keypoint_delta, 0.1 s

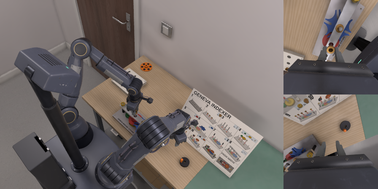R 180 1151 586, 0 100 0, 37 0 -93, 34. L -34 1154 776, -1 100 0, -43 0 -90, 27. Base. Camera 1292, 0 79 61, 100 0 0

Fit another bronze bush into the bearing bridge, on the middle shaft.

L500510499511499525488499477 B500500500
